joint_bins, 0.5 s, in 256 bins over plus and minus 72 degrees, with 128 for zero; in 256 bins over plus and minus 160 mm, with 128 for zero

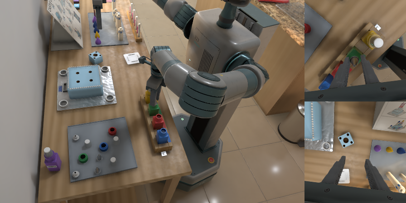R joints 124 79 -104 112 -77 105 -130, 457 -498 1067, 0 0 -100, -26 -96 0, 56. L joints 117 20 -108 134 103 -68 55, 382 47 971, 0 0 -100, -79 -61 0, 32. Torso joints 659. Base. Camera 768 632 1767, -35 -55 -75, -89 45 9

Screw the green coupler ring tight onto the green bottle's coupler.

128 128 128 129 128 128 128 112 130 129 130 128 132 127 127 63 129 128 128 128
